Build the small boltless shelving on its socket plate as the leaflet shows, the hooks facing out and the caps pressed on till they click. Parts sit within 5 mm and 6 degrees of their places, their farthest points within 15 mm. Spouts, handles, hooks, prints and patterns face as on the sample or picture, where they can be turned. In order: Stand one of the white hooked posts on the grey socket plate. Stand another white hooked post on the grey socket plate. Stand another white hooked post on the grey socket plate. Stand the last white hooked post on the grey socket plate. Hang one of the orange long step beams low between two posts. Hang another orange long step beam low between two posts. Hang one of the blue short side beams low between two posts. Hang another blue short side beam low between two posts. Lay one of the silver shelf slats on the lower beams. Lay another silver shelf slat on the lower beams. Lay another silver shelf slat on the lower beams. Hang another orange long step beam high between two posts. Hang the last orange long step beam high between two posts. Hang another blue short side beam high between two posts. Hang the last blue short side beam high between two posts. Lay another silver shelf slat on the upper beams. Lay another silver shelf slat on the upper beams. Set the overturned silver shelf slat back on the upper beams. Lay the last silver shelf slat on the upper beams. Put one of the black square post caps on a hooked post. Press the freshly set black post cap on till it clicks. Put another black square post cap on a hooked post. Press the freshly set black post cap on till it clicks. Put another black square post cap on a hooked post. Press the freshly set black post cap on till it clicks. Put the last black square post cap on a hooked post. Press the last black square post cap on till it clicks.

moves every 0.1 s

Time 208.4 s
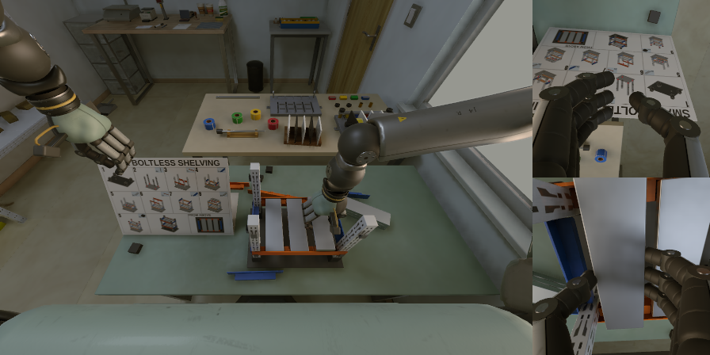C551 R541634314499600498400499501049t500465645i523531647m500531646r477531647e607531305 L406581327500600501400500502017t500518645i523484646m500484647r477484646e371505262 E500552

R500503503496500500500
R500503504
R501503502502500500500
R501504499504500500500
R501506498505500500500
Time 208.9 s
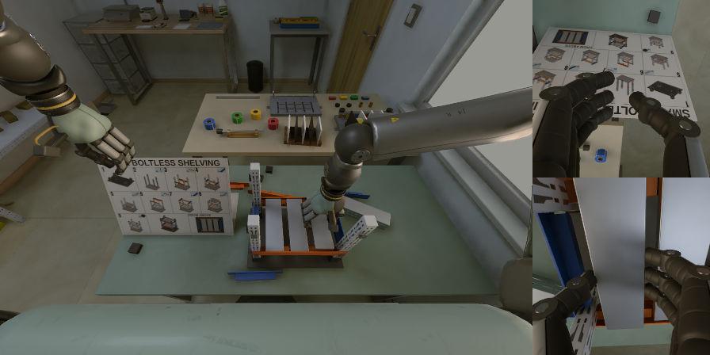C551 R541637315500600497400500501049t500465645i523531647m500531646r477531647e606532305 L406581327500600501400500502017t500518645i523484646m500484647r477484646e371505262 E500552

R501507497504500500500
R501507497
R500506498
R500503499
Rm500488498r500487497
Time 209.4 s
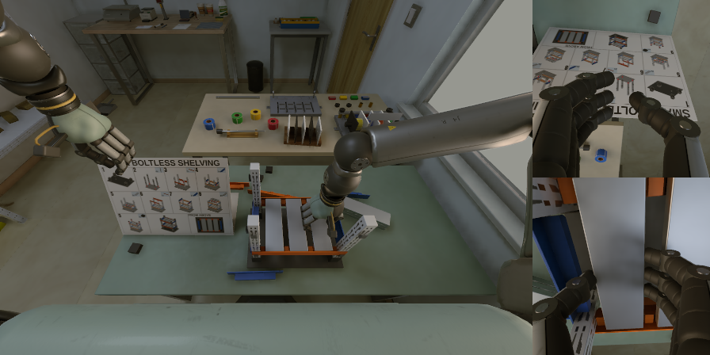C551 R541640314499600501400499501049t500464645i523531646m500531646r477531646e606534306 L406581327500600501400500502017t500518645i523484646m500484647r477484646e371505262 E500552

hold
hold
R500501499500500500500t500513498i500493499m500494499r500493499 L507500502500503500500t500504500i500496500m500496500r500496500
R501500499t500499500i500499500m500500499r500499500 L516502505500507500500t500505500i500495500m500495500r500495500
Ri500501500m500501500r500501500 L529504510500514500500
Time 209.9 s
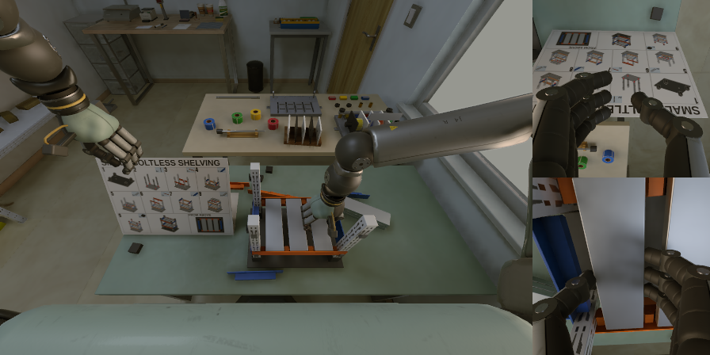C551 R541640315499600501400499501051t500463645i523531647m500532646r477532647e607534306 L411582329500600501400500509023t500521645i523480646m500481647r477481646e373504264 E500552

R502500499i500501500m500501500 L542505516500520499500
Rt500500499i500502500m500501500r500501500 L552507521500525499500e532485535
R501499499t500499500m500502500r500502500 L558508523500528499500e539485538
R500493499t500496500i500504500m500504500r500504500 L562509524500530498500e543489540
R500486499i500504500m500504500r500504500 L562509524500530498500e544495540
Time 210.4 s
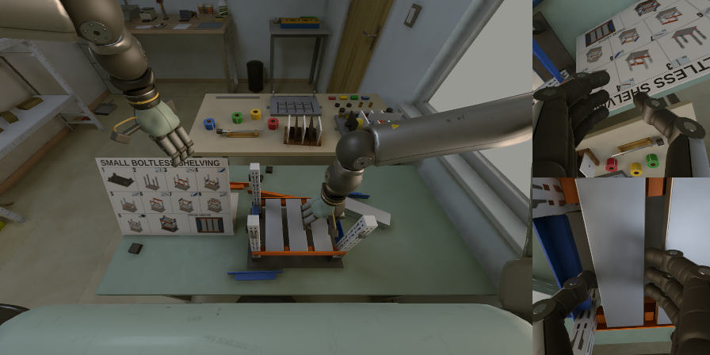C551 R541638314499600500400499501056t500461645i523534647m500535646r477535647e607534305 L440587341501600499417501556026t500523645i523479646m500479647r477479646e390497282 E500552

R500480499t500498500 L561510524500529498500e543505542
R500476499t500501500i500503500m500502500r500502500 L560512523500529498500
R502474502 L558515523500528498500
R506471503i500501500e507482488 L558517523500528499500
R511461506r500501500e510478482 L557520523500527499500
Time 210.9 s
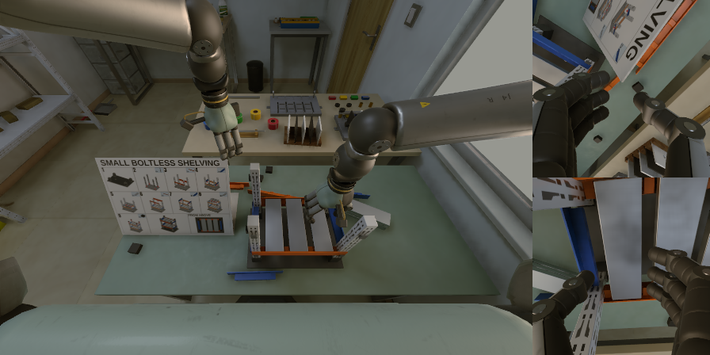C551 R543624315499600501400499501059t500460645i523537647m500537646r477537647e609526300 L473595353501600497458504591026t500523645i523479646m500479647r477479646e417500302 E500552

R514450509e511468475 L556522521500527499500
R515442510e509462470 L552528517500525499500
R516439510e505459467 L545535511500522499500
R518442512e502462468 L537543503500518499500
R520446514e499467470 L531550497500515499500
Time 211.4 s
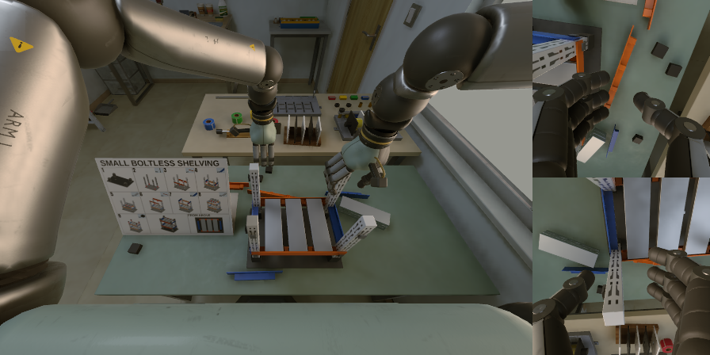C551 R552593322499600501400499500059t500460645i523537647m500537646r477537646e614506283 L498615360500600494498506600026t500523645i523479646m500479647r477479646e445511312 E500552

R526454518e499477476 L526556493500513499500e524541516
R532462523e497481480 L525558490500512499500e521548516
R536473525e495486488 L523554490500511500500e520547512
R535479523e495492495 L521550491500510500500e520547508
R526486516500500499500 L515538493500507499500e515541505
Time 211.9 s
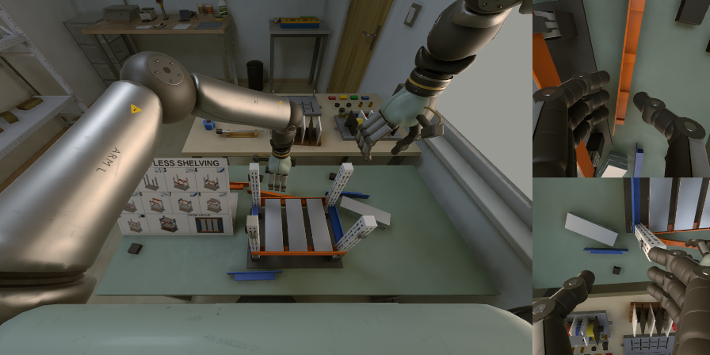C551 R570576334499600500400499500059t500460645i523537647m500537646r477537646e613497273 L512644356499600493519507598026t500523645i523479646m500479647r477479646e458534319 E500552

R515491510 L509529494500505500500e510532503
R505495504 L504521496
R500498500 L500515498
L498508499e499513502
L499503499e498512502
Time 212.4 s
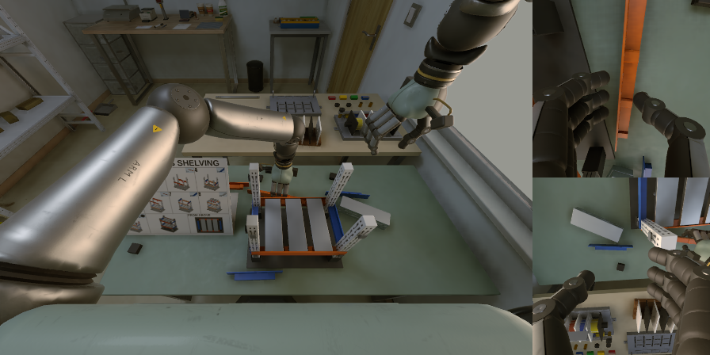C551 R573575336499600500400499500059t500460645i523537647m500537646r477537646e613496273 L513653355499600493522507597026t500523645i523479646m500479647r477479646e460546320 E500552

L499500499
hold
hold
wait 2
R498499498 L498499499
R497499498
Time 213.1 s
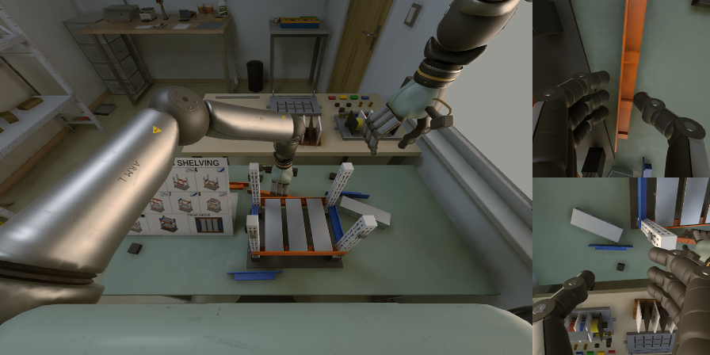C551 R573575336500600500400500500059t500460645i523537647m500537646r477537646e613496273 L513653355499600493522507597026t500523645i523479646m500479647r477479646e460547320 E500552

R497499499
hold
hold
L498502498t500499500m500501500
L498506497t500496500i500503500m500505500r500504500
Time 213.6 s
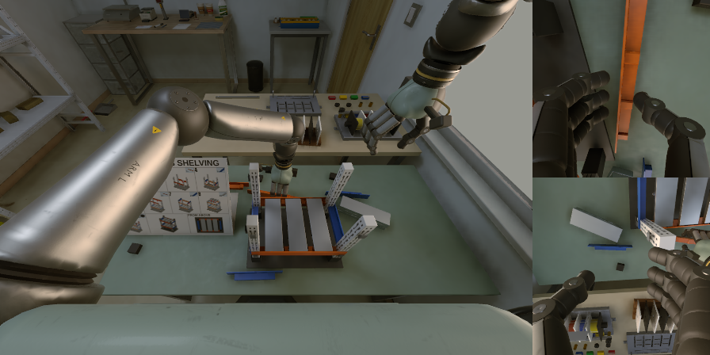C551 R573575336499600500400499500059t500460645i523537647m500537646r477537646e613496273 L513654355499600493522507597026t500523645i523479646m500479647r477479646e460547320 E500552

L498511497t500495500i500504500
L499513498m500505500r500504500
L499511498t500495500i500504500m500505500r500504500
L499507498t500495500i500504500m500505500r500504500
L499504498i500504500m500505500r500504500
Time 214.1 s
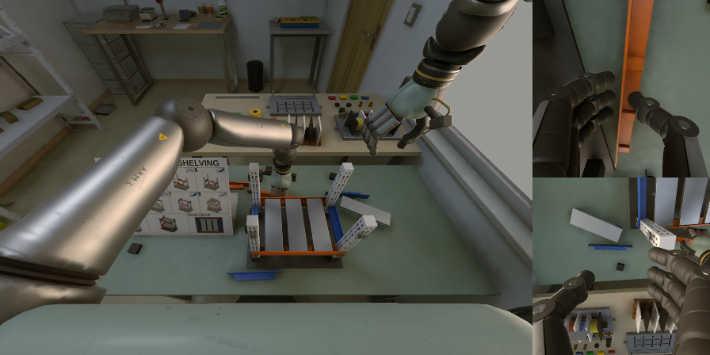C551 R573575336500600500400500500059t500460645i523537647m500537646r477537646e613496273 L513659354499600493522507597012t500516645i523484646m500487647r477485646e460551320 E500552

L499502499t500496500i500504500m500506499r500505500
Lt500496500i500504500m500505499r500505500
Lt500496500i500504500m500505500r500505500
Lt500496500i500504500m500504500r500505500
Lt500496500i500504500m500504500r500505500
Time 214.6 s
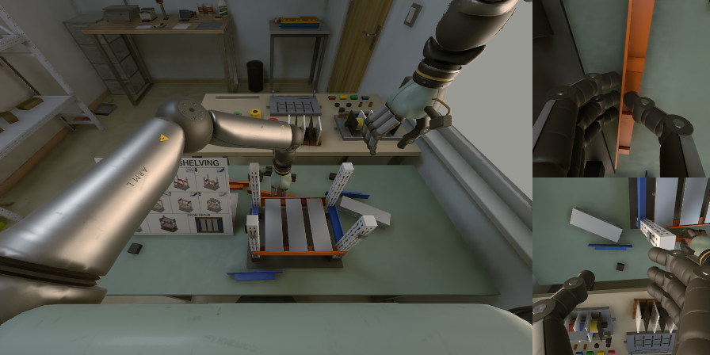C551 R573575336500600500400500500059t500460645i523537647m500537646r477537646e613496273 L513660354499600493522507597001t500511645i523490646m500492647r477492647e461552320 E500552

Lt500496500i500504500m500499500r500505500
Lt500501500i500504500
Li500504501r500500499
Lt500492497i500502499m500505498r500504498
L498496499t500478489i500508496m500512495r500511495
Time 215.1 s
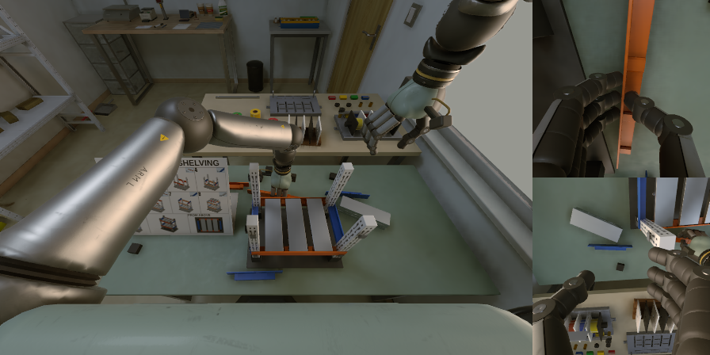C551 R573575336499600500400499500059t500460645i523537647m500537646r477537646e613496273 L513660354499600493522507597000t500511645i523493647m500493646r477494646e460552320 E500552

L499492499t500467479i500515491m500518491r500517491
L499482499t500466476i500518490m500519490r500519490
L499475499t500468477
L499476499t500468478r500519490
L500482498
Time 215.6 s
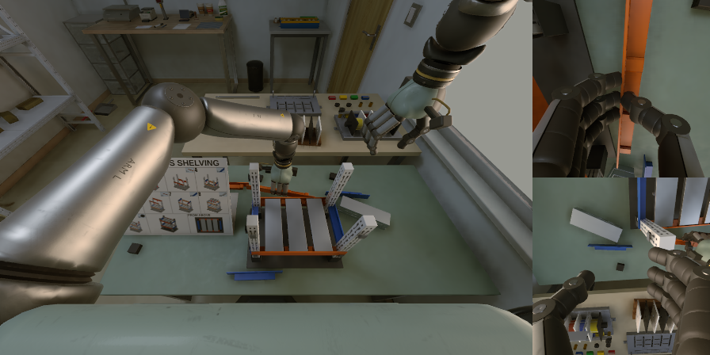C551 R573575336500600500400500500059t500460645i523537647m500537646r477537646e613496273 L513650354499600493522507597000t500508644i523493646m500494646r477494646e458546320 E500552

L499490499
L499496499
L499498499
hold
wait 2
L499493498
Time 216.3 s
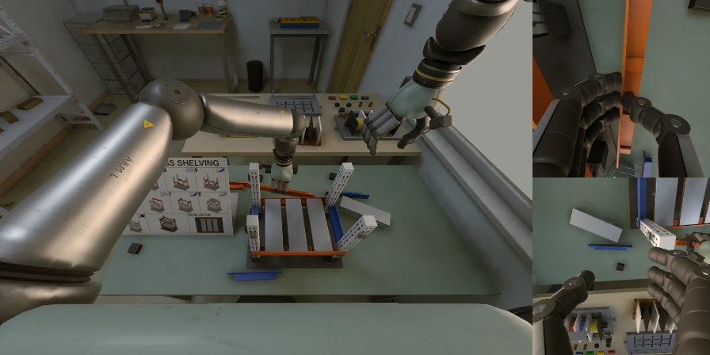C551 R573575336500600500400500500059t500460645i523537647m500537646r477537646e613496273 L513649354499600493522507597000t500508644i523493646m500494646r477494646e458544320 E500552

L498484496
L498471493500501500500
L498460489500502500500
L498449487500502500500
L497441486500503500500
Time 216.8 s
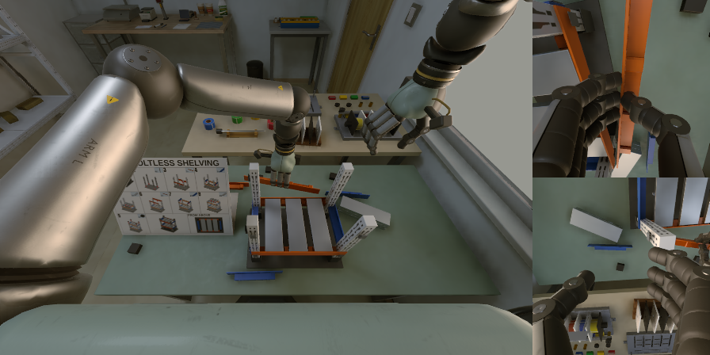C551 R573575336499600500400499500059t500460645i523537647m500537646r477537646e613496273 L512628349499600493525507597000t500508644i523493646m500494646r477494646e453533319 E500552

L498438484499503500500e492459489
L498438484499503500500e496453484
L498438485499503500500e498454481
L497438485499503500500e500453476
L497441485499503500500e501458475
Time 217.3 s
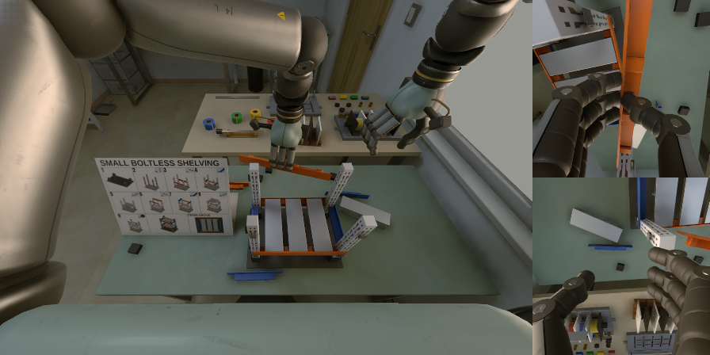C551 R573575336499600500400499500059t500460645i523537647m500537646r477537646e613496273 L511595341498600493531508595000t500508644i523493646m500494646r477494646e449508310 E500552

L498445485499503500500e503463475
L499455485e504470477
L500467483e502479482
L503481475499497500500t500469479i500519490m500519490e498489490
L507491465499494500500
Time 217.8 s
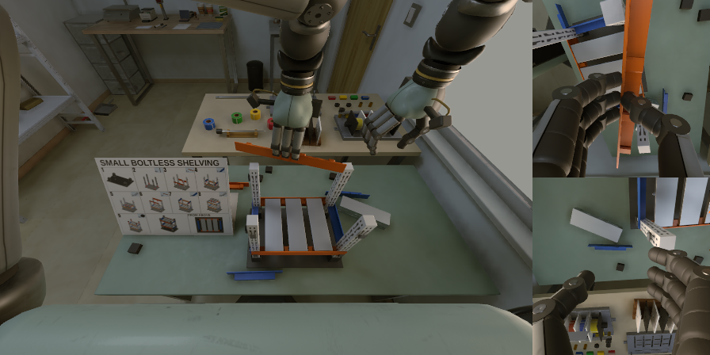C551 R573575336499600500400499500059t500460645i523537647m500537646r477537646e613496273 L513577330498600491530509595000t500508644i523493646m500494646r477494646e448493299 E500552

L511497454499491500500
L514499444499489500500
R499499498 L515499440499489500500e498495496
L514499440499489500500e502494495
L512499447499490500500e504500500
